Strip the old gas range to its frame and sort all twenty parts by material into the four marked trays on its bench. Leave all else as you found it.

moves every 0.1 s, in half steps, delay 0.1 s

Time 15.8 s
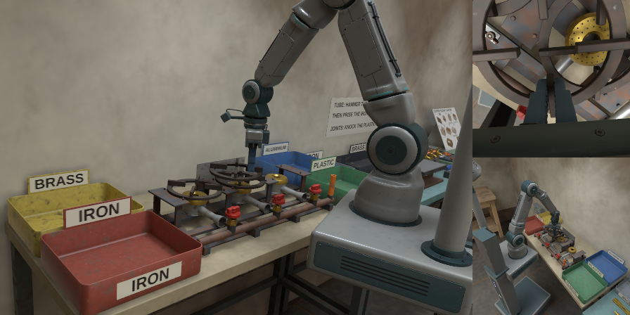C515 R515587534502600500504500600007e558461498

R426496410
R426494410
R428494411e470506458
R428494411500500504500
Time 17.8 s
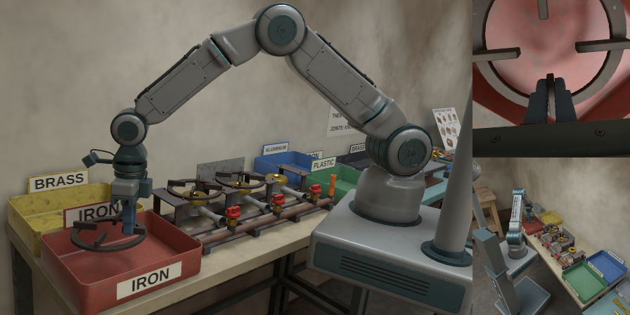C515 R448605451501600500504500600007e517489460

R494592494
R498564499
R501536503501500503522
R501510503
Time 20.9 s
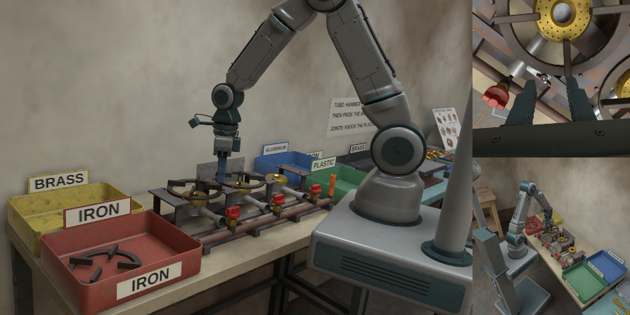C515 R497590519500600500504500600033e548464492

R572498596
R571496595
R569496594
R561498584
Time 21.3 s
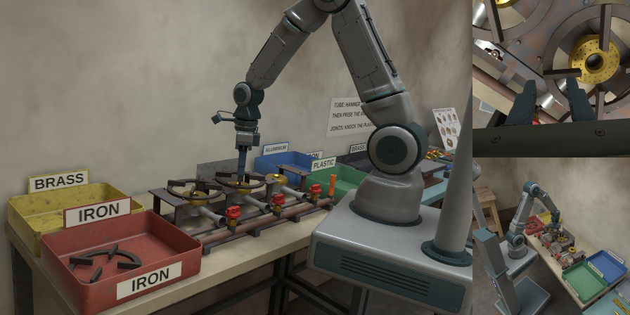C515 R511589539500600500504500600033e555463501

R548500567
R528500538501498498500
hold
hold
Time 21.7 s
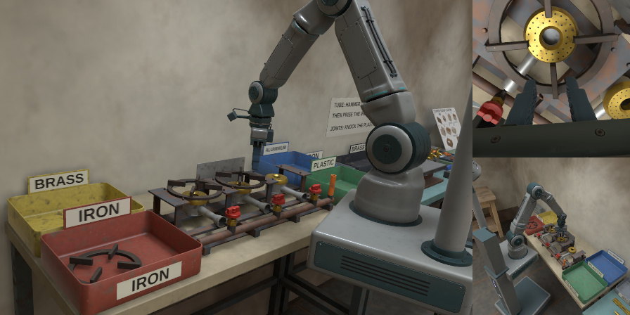C515 R521589552500600500504500600033e559464507

hold
hold
R500512500
R500526500500502500500
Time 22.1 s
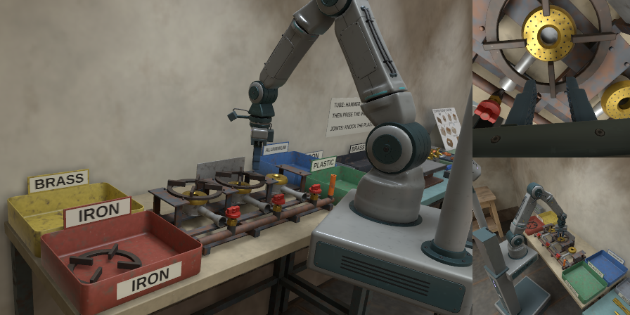C515 R521589553501600500503500600033e558464507

R500538500
R499540502499502502500
R500534500
R500524500
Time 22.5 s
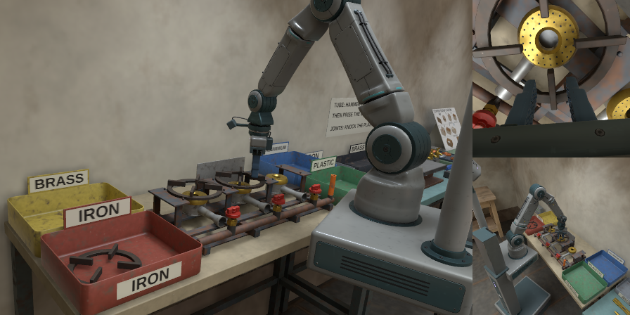C515 R521596553500600500505500600033e556467511

R500512500
hold
hold
R500500500500500500466
hold
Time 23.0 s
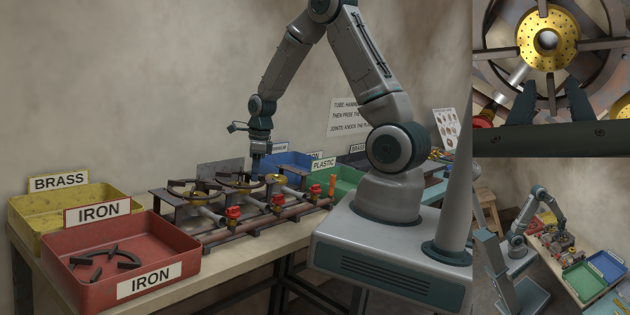C515 R521599553500600500504500600033e555469513

hold
hold
hold
hold
hold
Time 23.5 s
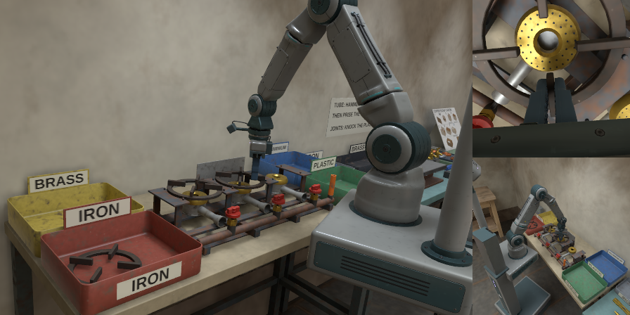C515 R521599553500600500504500600007e554469513

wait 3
R498476496
R494454491
R475444468502500501500
R458450442
R440466421
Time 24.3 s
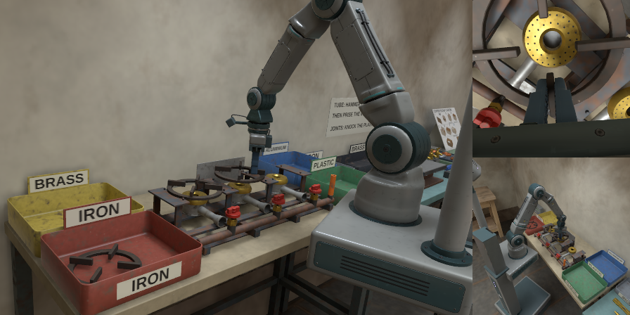C515 R520592550501600500505500600007e556465508

R434478413
R433490410
R433494410
R434496408
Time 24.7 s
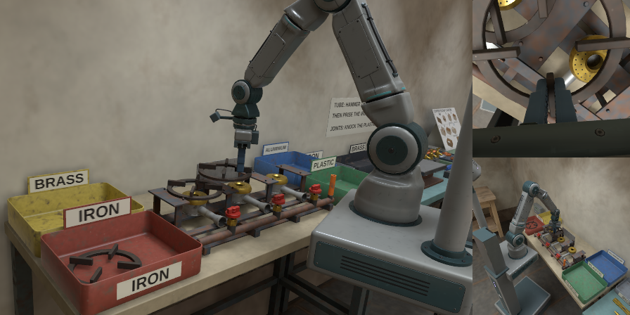C515 R507588533501600500505500600007e553463498

R434496408e472504454
R433494410
R433494410
R433496410
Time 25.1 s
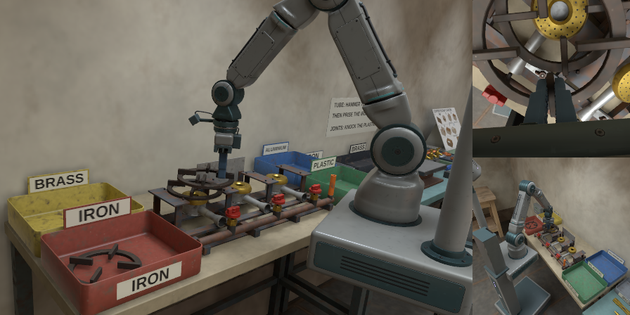C515 R494588515501600500505500600007e547464489

R434498408
R432496409
R432494409
R433494410
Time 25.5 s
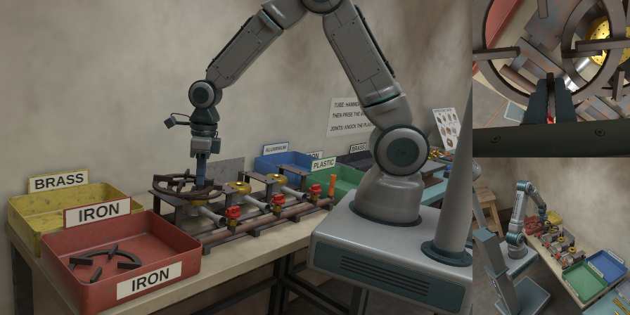C515 R480587496501600500505500600007e541466481

R435496411500500504500
R435496411
R433496410
R434500408
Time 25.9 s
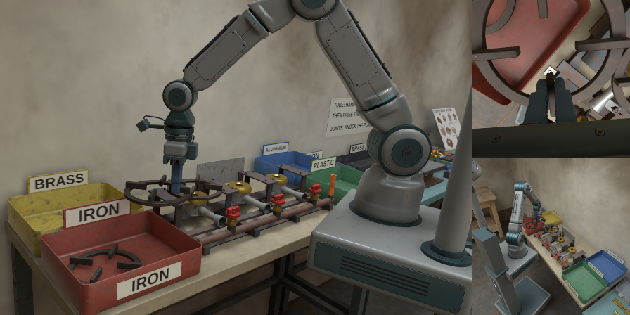C515 R467587478501600500505500600007e534471473

R435510411
R439530416
R444548423
R455572439
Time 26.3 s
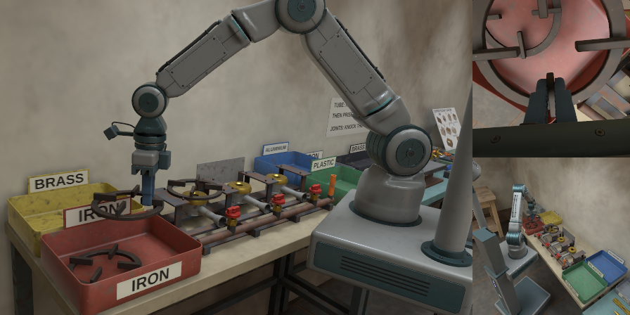C515 R454590460501600500505500600007e525479464

R468586457
R481594477
R491588488
R498564496
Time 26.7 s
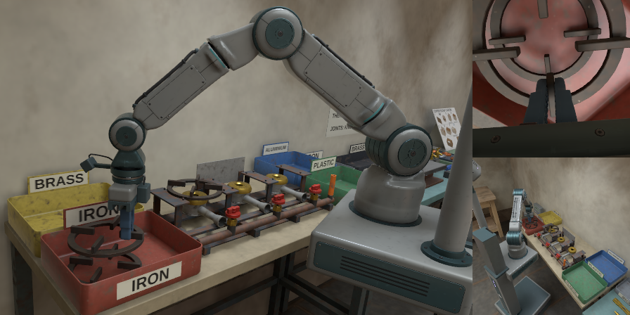C515 R447607450501600500505500600007e515493459

R500536500501500503522
R501512503
hold
hold
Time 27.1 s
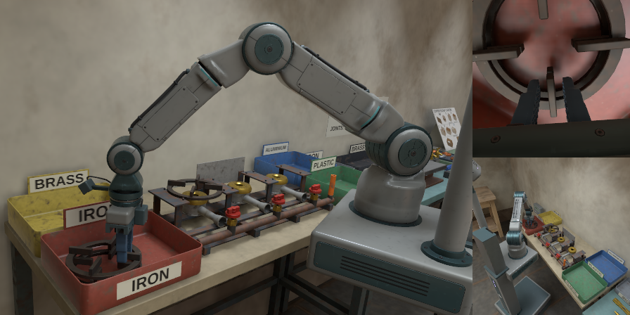C515 R446617449500600500505500600029e511498458

hold
hold
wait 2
R500468500
R502436504
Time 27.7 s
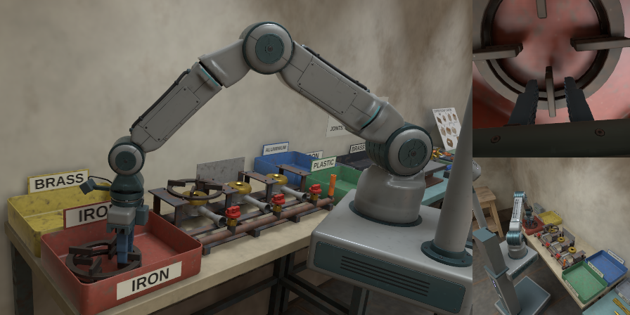C515 R447617449500600500505500600029e511498458

R509406515
R520400533498500499504
R533410558
R545432579
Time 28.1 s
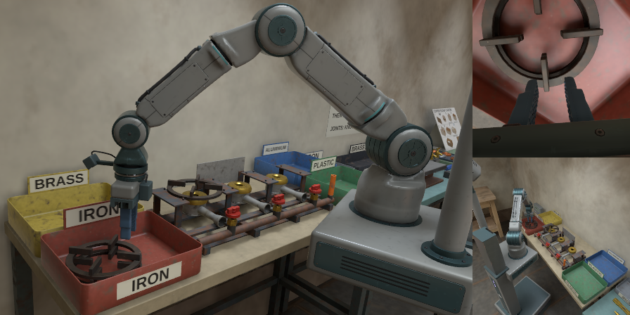C515 R448601452500600500505500600033e518488461

R555458595
R558476601e540456541
R561488603
R561494603
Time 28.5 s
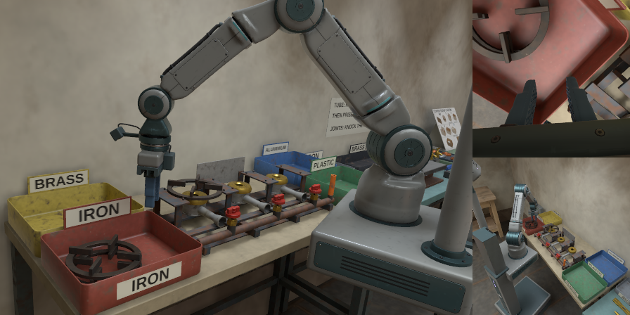C515 R458591470499600500505500600033e527476470

R560496605
R560498605
R563498604
R561498603
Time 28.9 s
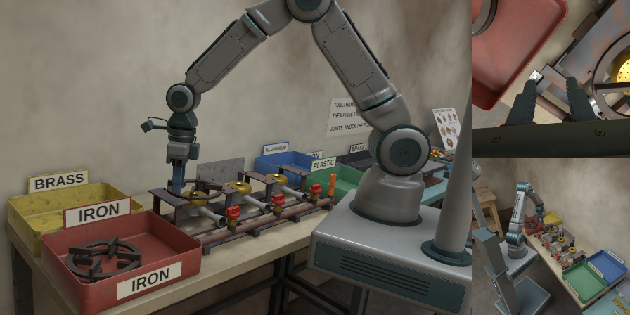C515 R471590491500600500505500600033e534471479

R560496605501498498500
R559496602
R552498591
R542498573
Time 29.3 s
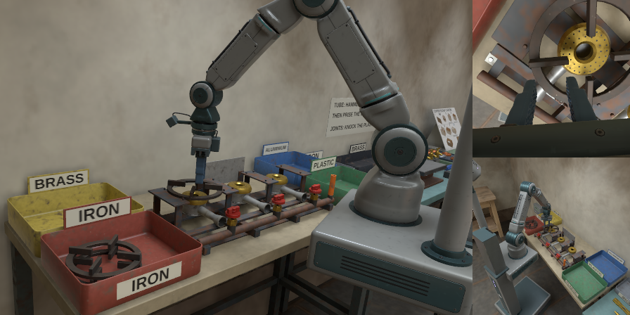C515 R483589512500600500504500600033e541468489

R524498541
R509500515
hold
hold
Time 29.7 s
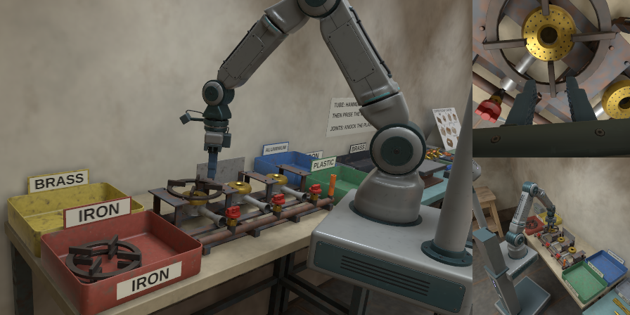C515 R489589522500600500504500600033e544467494

hold
R500512500
R498526499
R498538499
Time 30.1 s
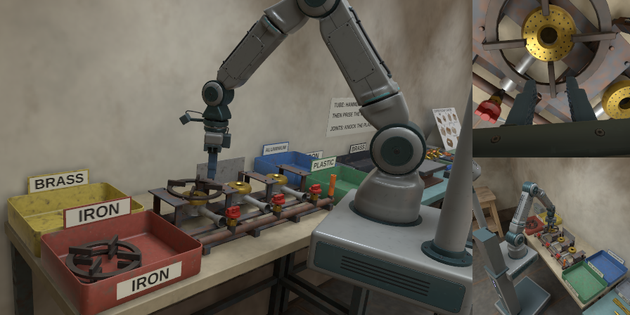C515 R488589522500600500504500600033e543467494

R497542501
R500536500
R499524502
R500512500
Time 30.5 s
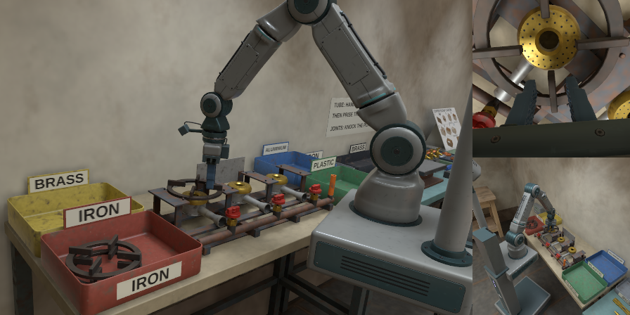C515 R488597522500600500504500600033e539471496

hold
hold
R500500500500500500466
hold
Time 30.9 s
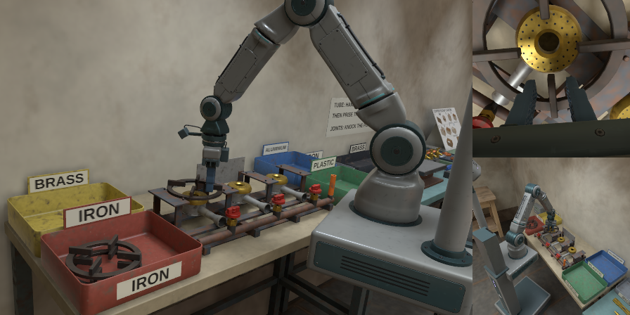C515 R488599522500600500504500600033e538472496

hold
hold
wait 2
R498480499
R495462492
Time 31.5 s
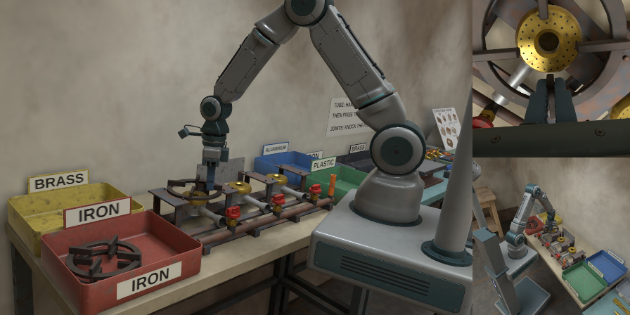C515 R488599522500600500504500600007e538472497

R479456469
R468462441501500503500
R453472420
R448480409
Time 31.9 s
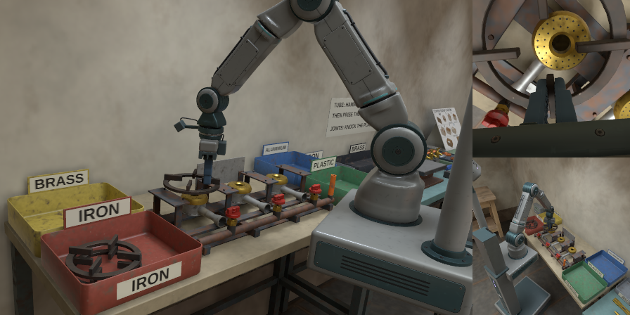C515 R485593516501600500504500600007e540469492

R445488405
R444490404
R444488404
R445488405
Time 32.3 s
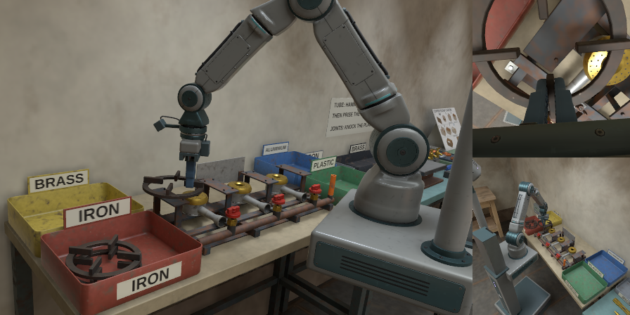C515 R474590497501600500504500600007e536470482

R445490405
R444492404
R445492403
R446496404
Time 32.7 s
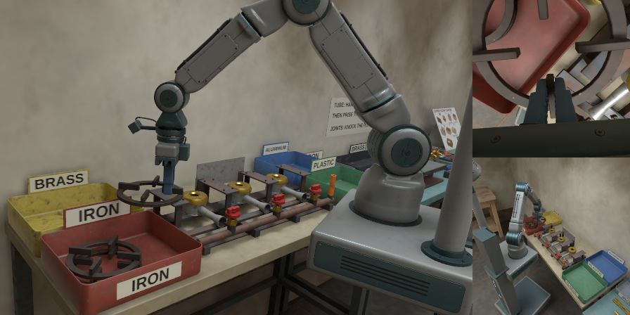C515 R463589478501600500504500600007e530474473

R447506406500500504500
R448520412
R455544421
R463566435
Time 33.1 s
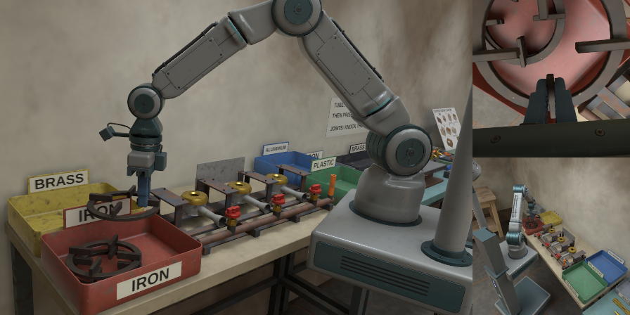C515 R452591459500600500504500600007e524480464

R476582459
R486582480
R496560495
R500534500499500502522e490520489
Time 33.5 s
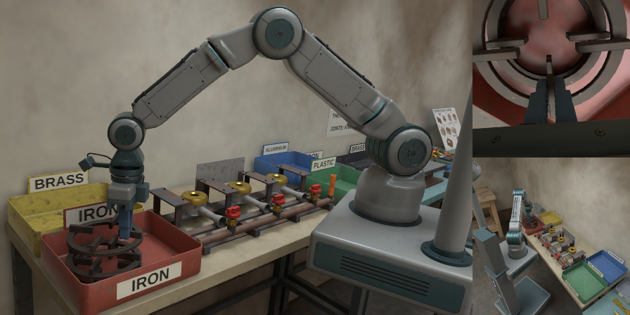C515 R447606449501600500504500600007e515492459

R501510503e498506492
Re500500496
hold
hold
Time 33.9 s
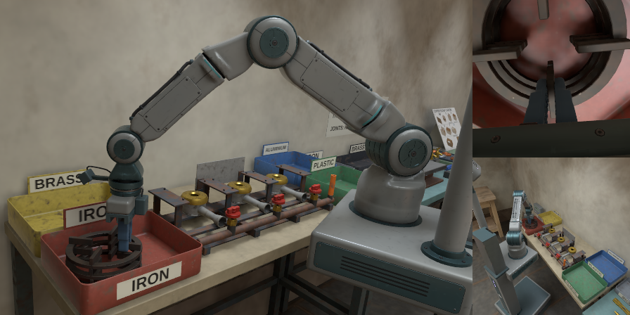C515 R447611449501600500504500600007e513495458

hold
hold
hold
hold
R502472501
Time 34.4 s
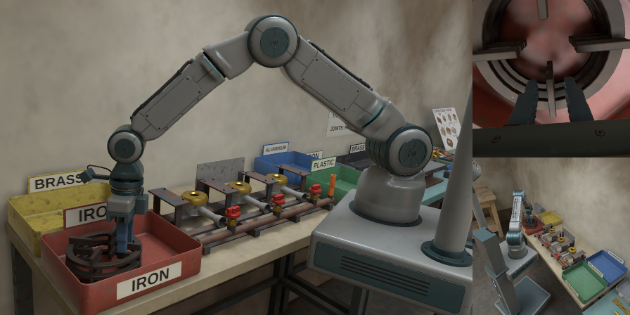C515 R446611449500600500504500600029e514495458

R504444505500502500540
R517428522500502500540
R534436547500500500540
R550452571500500500531
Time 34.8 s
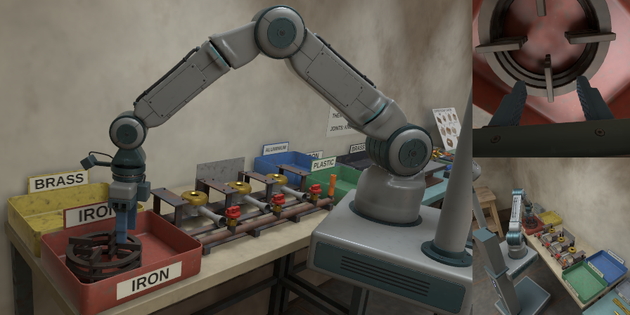C515 R448602451500600500505500600069e517489459

R563468585
R568484591501500498500
R567494593
R567498593
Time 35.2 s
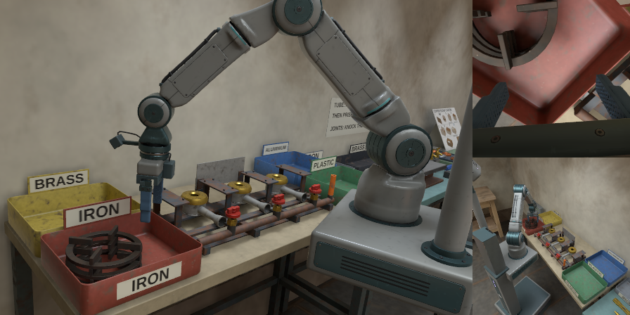C515 R459595467499600500505500600100e526478467

R567500593
R567500593
R567500593
R567500593
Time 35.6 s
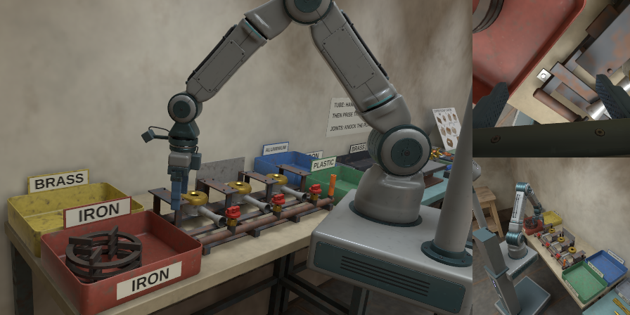C515 R473594486500600500505500600100e533472477

R569500594
R567500593
R567500593
R567500593
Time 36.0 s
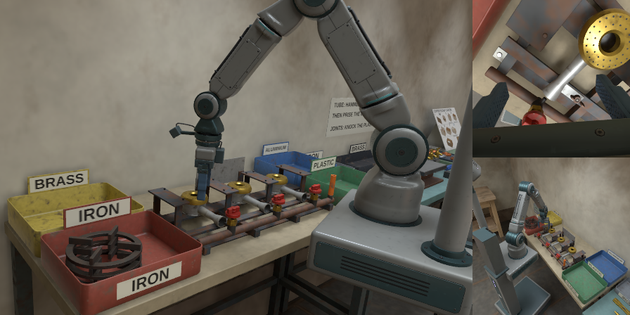C515 R486594504500600500505500600100e540468487

R568502591
R568500591
R567500593
R567500593
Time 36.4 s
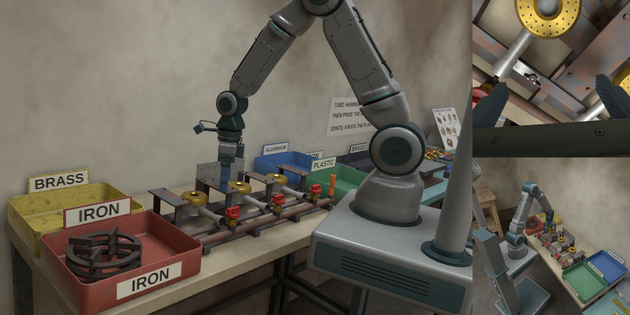C515 R500595523500600500505500600100e547466496

R567502593
R567500593
R567500593
R567500593
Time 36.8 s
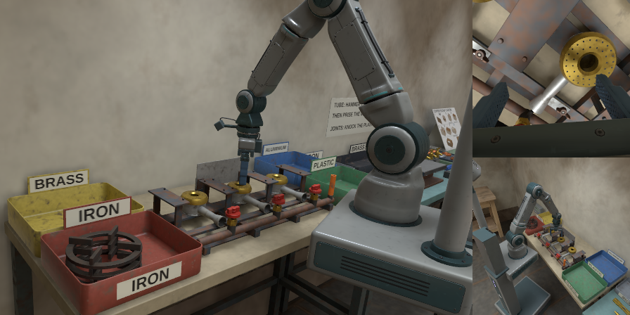C515 R513595542499600500505500600100e554466506

R567500593
R568500591
R568500591
R566500592501500498500
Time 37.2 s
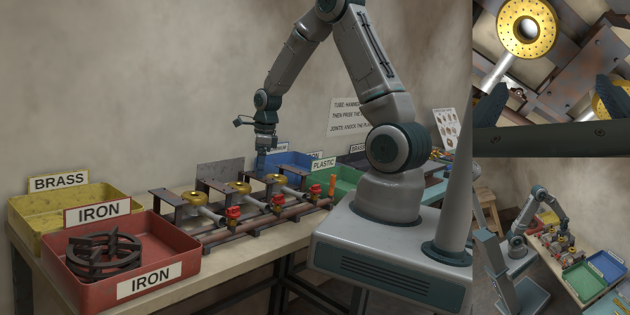C515 R527595561499600500505500600100e560468516

R565500589
R558500578
R546500563
R525500536
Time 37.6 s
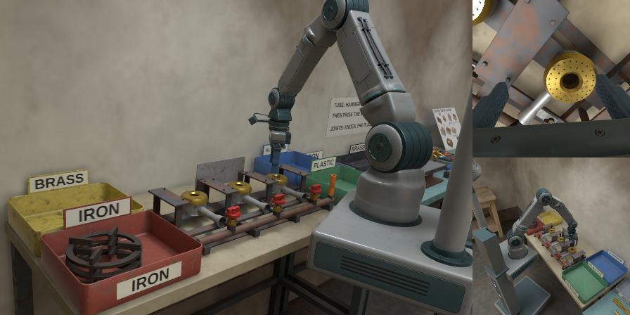C515 R540595579500600500505500600100e566471525

R509500512
hold
hold
hold
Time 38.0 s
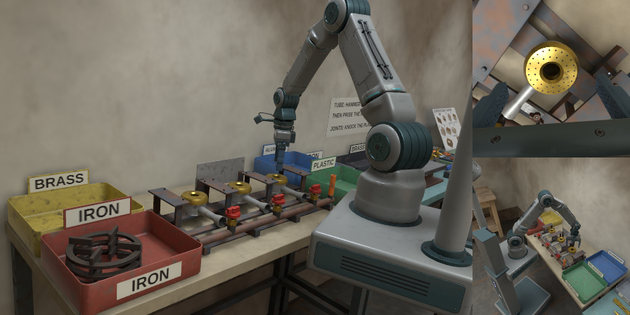C515 R543595583500600500505500600100e568472527

R500518500
R500536500500498500500
R500554500498498499500
R499556502
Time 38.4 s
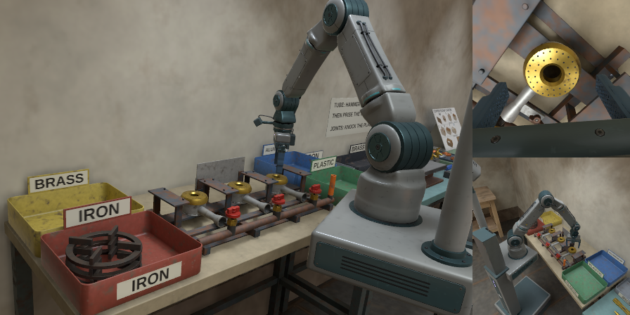C515 R543598583500600500504500600100e567474529

R500546500
R500530500
hold
R500504500
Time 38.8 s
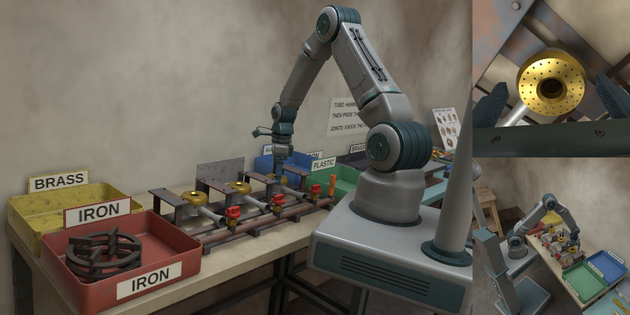C515 R543607584500600500504500600100e565479534

hold
R500500500500500500466
hold
hold
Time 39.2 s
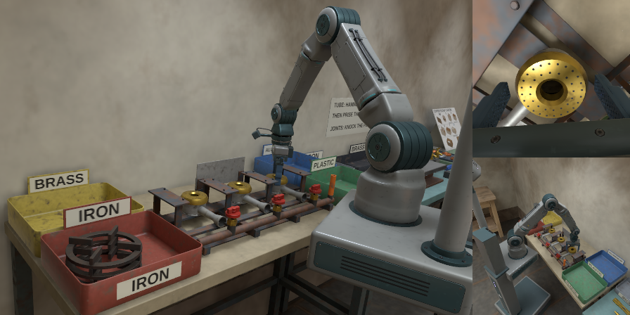C515 R543608584500600500504500600082e565480534

hold
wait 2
R500470500
R498438499
R491404495
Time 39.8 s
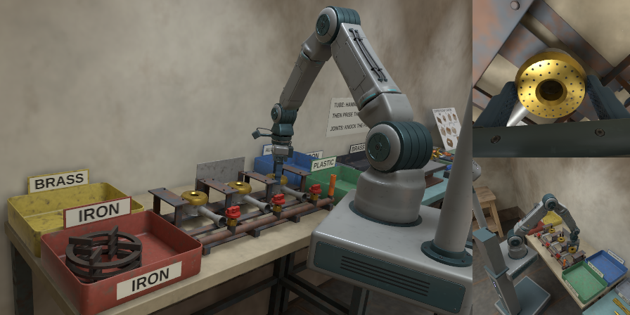C515 R543607584500600500504500600079e565479533

R481392486
R458398472
R441414459
R420444446
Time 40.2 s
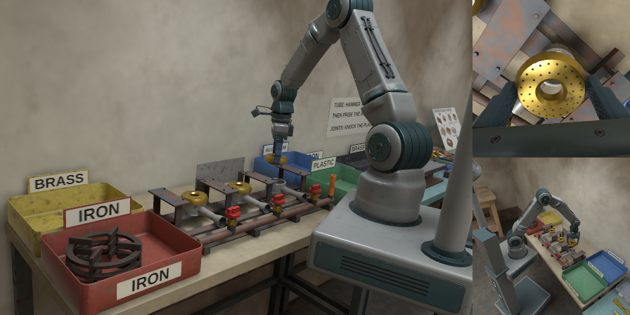C515 R539587581500600500504500600079e568469522

R407470441
R402494435
R402504435e453504473
R403510436e449508476
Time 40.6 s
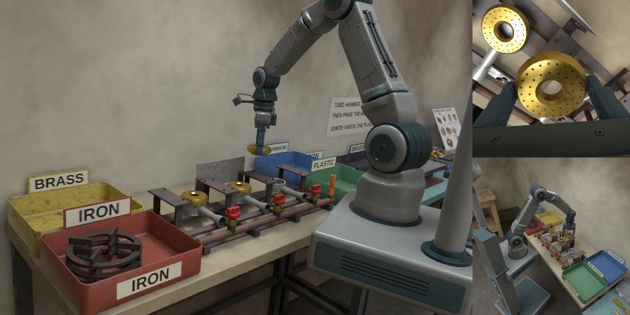C515 R522579569501600500504500600079e563466514

R402512435
R402512435
R402512435
R403512436501500503500
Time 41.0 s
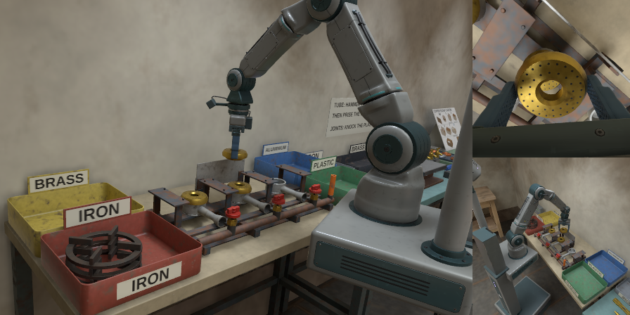C515 R502582556501600500504500600079e552468509

R403512436
R402510435
R402512435
R402512435
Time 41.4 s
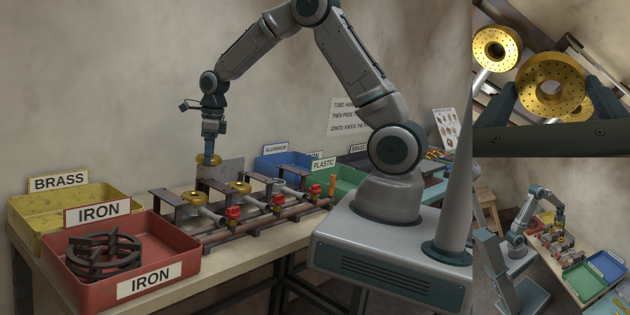C515 R482584543500600500504500600079e542472505

R402512435
R402510435
R402512435
R403512436
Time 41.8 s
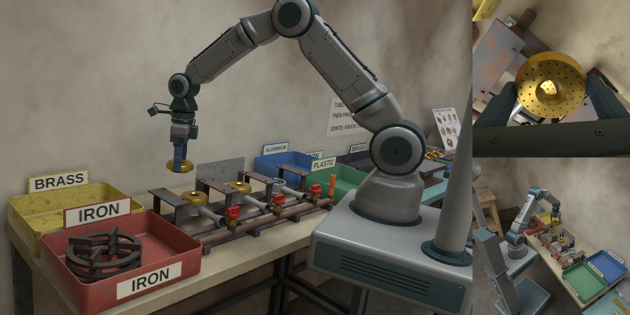C515 R462587529500600500504500600079e530480500

R404512434
R403516436
R403524436
R410542440
